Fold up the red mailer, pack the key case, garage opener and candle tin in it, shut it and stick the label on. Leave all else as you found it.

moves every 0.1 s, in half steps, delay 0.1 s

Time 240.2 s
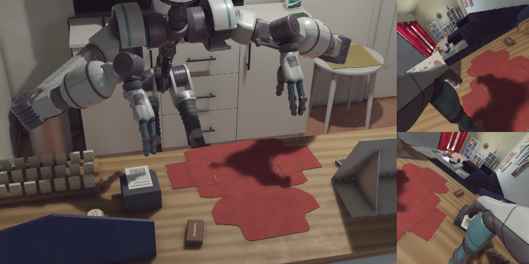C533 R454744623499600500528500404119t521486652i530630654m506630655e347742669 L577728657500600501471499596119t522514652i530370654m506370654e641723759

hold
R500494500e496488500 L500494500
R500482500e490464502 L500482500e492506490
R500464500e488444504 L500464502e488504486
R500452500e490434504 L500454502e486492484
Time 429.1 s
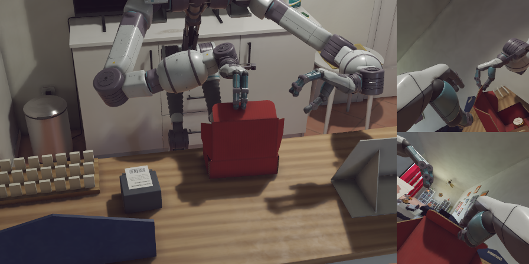C533 R532717630502567425508426434000t522546653i530563654m505564654e418732693 L584713633423557471555582516074t521490653i530395655m505395655e644725757

hold
R498500504498500498500t503530487i499481492m502491496
R498500510496502498500t501513496i499492497m501496499
R496498514496502500500t501500500i502500500m499500500
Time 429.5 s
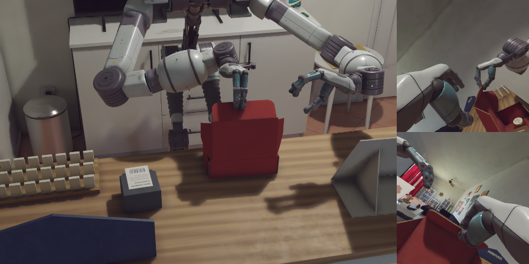C533 R532716631502566425507425434000t520546653i526563654m506564654e418733693 L584713633423557471555582517074t521490653i530395655m505395655e644725757

R497494518t502500500m499500500
R495480528510500502500t501500499i501501499m500501499
R493468536520498501500t500500499i501501499m500501499e510480488
R483466527524486505500t500499500i501502500m500503500
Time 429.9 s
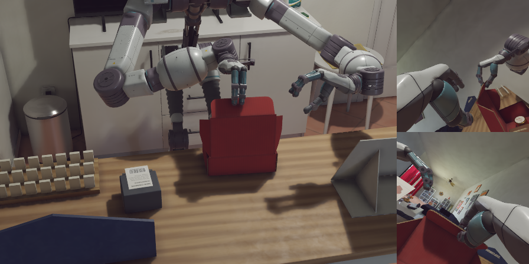C533 R531714636502569428508428431002t522543653i530565654m505565654e419733693 L584713633423557471555582517074t521490653i530395655m505395655e644725757

R468474511526472509500t500496499i501508500m500507500
R454480493526458511500t500492500i500513500m500512500
R447480484528448511500t500490501i500514501m500513501e379442522
R445480480528444509500t500490501i499512501m500513501e377432528
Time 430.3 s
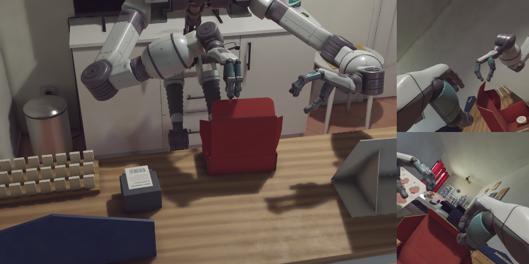C533 R525709638510581443529443424017t522537653i530575654m505575654e408726693 L584713633423557471555582516074t521490653i530395655m505395655e644725757

R447480480528442509500t500490500i499510500m501511500 L496500498
R447480480528442507500t500489500i500510500m501511500 L478504493498502498500e480520487
R447482476526442505500t500489500i500511500m500511500e439472528 L456508485496504498500e467528473
R445494470516442494500t500489500i500511500m500511500e451506535 L437512480496506498500
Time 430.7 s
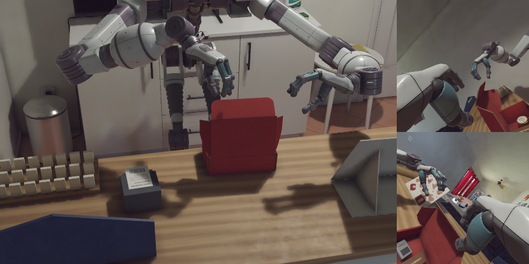C533 R515706636522592467563461433045t522524653i530589654m506590654e386712698 L581713632423557471556582515074t521490653i530395655m505395655e643727756

R447508466505442482500t500489500i500511500m500511500e451524543 L437510478496504496500
R451516463493452470500t500489500i500510500m500510500 L460506485
R461524465485460462500t500494500i500507500
R465532465483466460500t500498500
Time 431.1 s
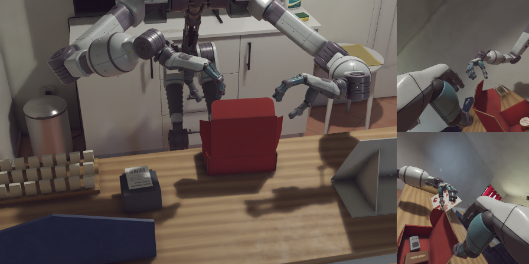C533 R505708629548586481578449465074t521510653i530604654m506604654e375718708 L571715628424558472558581512074t521489653i530395655m505395655e637730750

R467532463483468460500
R469534463483470460500
R471538463483468460500
R481534467485472464500
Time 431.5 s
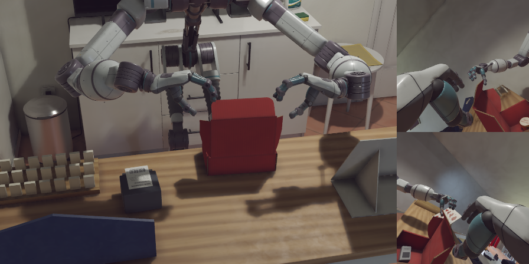C533 R500712623571569484568428487075t521510653i530605654m506605654e379733713 L571715628424558472557581512074t521489653i530395655m505395655e637730750

R503522480491482476500
R518512493496492490500
R514506500
hold
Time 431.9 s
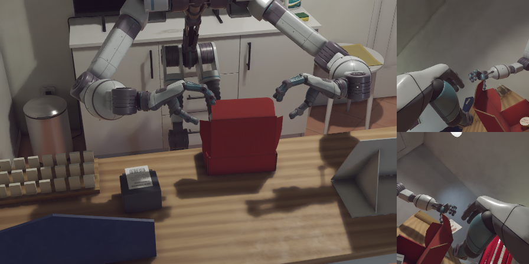C533 R502715620582557489557418500075t521510653i530605654m506605654e392746713 L572715628424558472557581512074t521489653i530395655m505395655e637730750

hold
R500502498
hold
hold
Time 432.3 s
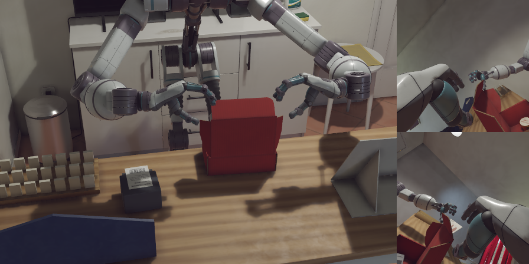C533 R501715620581557489557418500075t521510653i530605654m506605654e392746713 L571715628424558472557581512074t521489653i530395655m505395655e637730750

R502502500
hold
hold
hold
R496504510508504498500 L494510508506502504500
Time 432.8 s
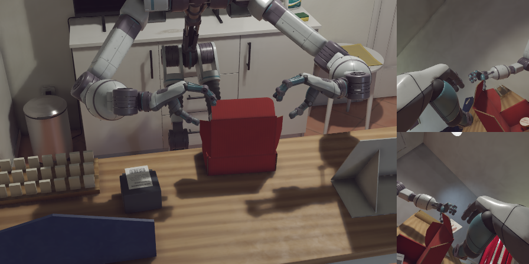C533 R502716620581557489557418499075t521510653i530605654m506605654e392746713 L571715628424558472557581512074t521489653i530395655m505395655e637730750

R495510520514506498500 L490522514512502508500
R498530514508502494500 L488542508506502510500
R506542504502500490500 L488550500498502512500
R518544499504502490500e519536519 L480544499504496512500
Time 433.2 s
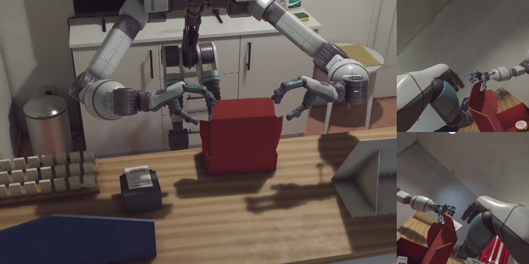C533 R501718623582556490556417494075t521510653i530605654m506605654e390748716 L570719630421556475554583515074t521489653i530395655m505395655e636733751

R526526503508508492500e506522516 L470522503512488510500
R536510513512510496500 L462502509512488506500
R541502521510508500500 L458500513508492502500e509506518
R531506527494502504500 L467506523492500494500e506506516
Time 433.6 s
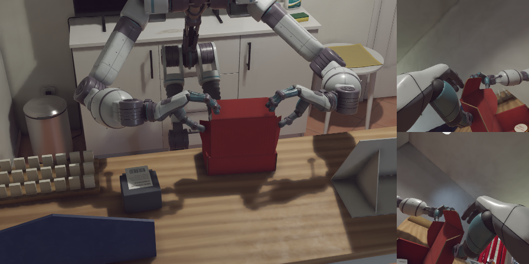C533 R507724623585552490550415487075t521510653i530605654m506605654e393754720 L564725631419552474547585523075t521490653i530395655m505395655e635740755

R519514537478494509500 L477518537476508487500e507510518
R509520550464486511500t501502500 L483522549465514481500t501498501e507510520
R504524558456482513500 L486524556461518479500
R502530562454480515500 L488530560459520479500
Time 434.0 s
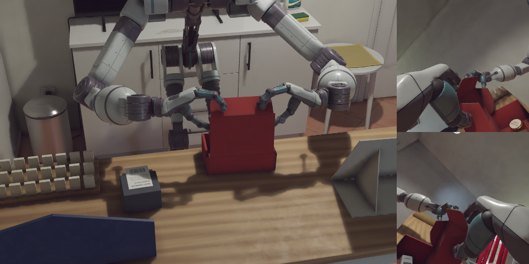C533 R511727631582555486556417499075t521510653i530605654m506605654e392755722 L559727638422555470555583509075t520490653i530394655m505395655e637741759

R502538562456480515500 L488540560459520479500t502499500
R500546560456480515500t502501500e487508520 L490548556459522477500e509508524
R500554556456480515500e485506520 L492556552461522475500t502498500
R499558548457480519500e484500514 L491560546463520473500
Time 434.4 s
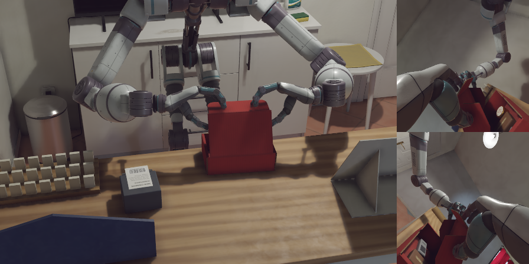C533 R511736645578558477562431537075t521510653i530605654m506605654e388758728 L556736651427557462568568473075t521490653i529394654m505395655e639743767

R499562542457480521500e484496510 L491564540463518471500i501501500
R501560534461484525500 L493562530465514469500
R501556524467490525500 L495556522471510469500
R500534514478494517500 L496534510483506478500i500502500
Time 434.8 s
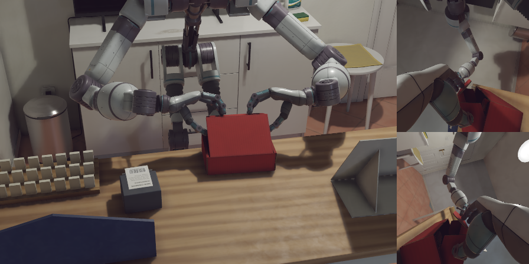C533 R510748653572562467566457562075t523510653i530605654m506605654e384756730 L555749659435561454576543451075t522489653i530394654m505395655e641744772

R500512504t499502500
hold
Lt499498500
Rt498503501 L500502500m501500500
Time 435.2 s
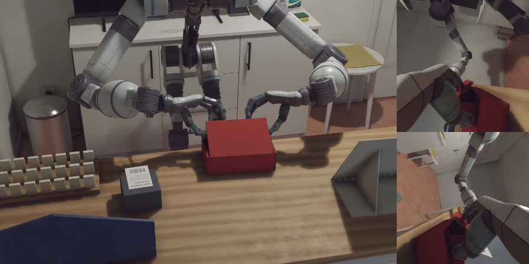C533 R510751654569563464566464566075t523510653i530606654m506605654e384756730 L555752660439563452577536448075t523490653i530394654m505395655e641743772

R494500502t499502500i500497500m500497500 L506502504t499493500i500505501m501502500
R480498511t499501500i500495500m500495500 L518500515t499494500
R466494517t499499500i500495500m500495500 L533492523i500505500
R459484519i500495500m500495500 L541480525t500496500i500505500m500503500
